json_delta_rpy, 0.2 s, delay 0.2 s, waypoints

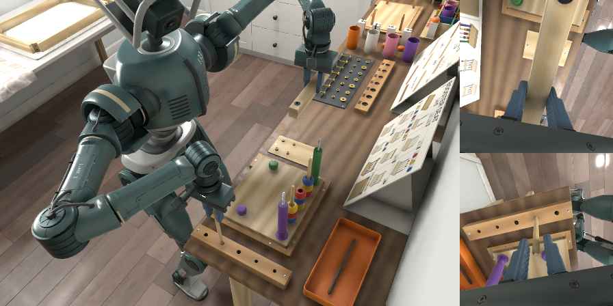R 340 -229 176, 1 3 -100, -100 1 -1, 22. L 385 250 271, 0 0 -100, -100 0 0, 27. Base. Camera 707 -630 943, -42 56 -72, 84 54 -7

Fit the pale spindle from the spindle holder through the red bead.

{"right": {"position": {"x": 0.0, "y": -0.1, "z": 0.2}, "grip": 0.00}, "left": {"position": {"x": 0.0, "y": -0.1, "z": 0.4}, "rotation": {"roll": 0.0, "pitch": -0.1, "yaw": -0.8}, "grip": 0.14}, "base": {"forward": -0.7, "left": -0.3, "turn_left": 0.0}}
